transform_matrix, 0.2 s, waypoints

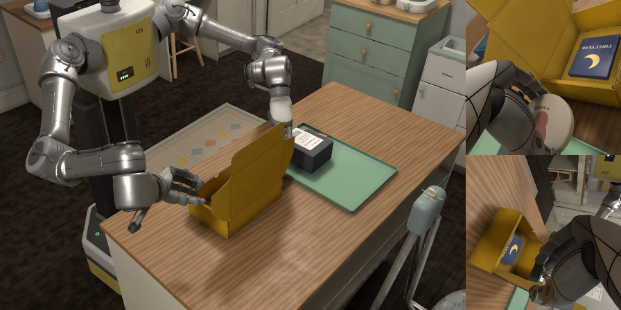R 704 -316 1039, 49 66 -57, -85 51 -14, 32, tips 15 27 134, 25 74 135, 6 75 135, -12 76 132. L 675 87 958, 1 -1 -100, -69 73 -1, 85, tips 10 -1 134, 25 -100 136, 7 -103 135, -11 -99 131. Base. Camera 1294 -910 1822, -49 61 -62, 79 62 -1
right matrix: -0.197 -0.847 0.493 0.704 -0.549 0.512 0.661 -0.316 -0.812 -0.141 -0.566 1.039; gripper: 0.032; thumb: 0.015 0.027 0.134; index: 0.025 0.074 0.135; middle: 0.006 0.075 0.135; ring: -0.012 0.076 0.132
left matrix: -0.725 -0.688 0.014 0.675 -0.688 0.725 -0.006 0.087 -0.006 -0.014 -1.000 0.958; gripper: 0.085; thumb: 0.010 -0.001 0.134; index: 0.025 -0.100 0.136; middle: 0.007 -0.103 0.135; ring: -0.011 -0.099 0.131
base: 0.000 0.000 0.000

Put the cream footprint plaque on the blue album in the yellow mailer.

right matrix: -0.203 -0.847 0.492 0.704 -0.547 0.515 0.660 -0.317 -0.812 -0.135 -0.568 1.039; gripper: 0.033; thumb: 0.014 0.027 0.134; index: 0.025 0.075 0.135
left matrix: -0.824 -0.566 0.008 0.672 -0.566 0.824 -0.017 0.034 0.003 -0.019 -1.000 0.958; gripper: 0.071; thumb: 0.011 -0.023 0.134; index: 0.024 -0.089 0.136; middle: 0.007 -0.094 0.135; ring: -0.011 -0.095 0.131
base: 0.001 0.000 0.000
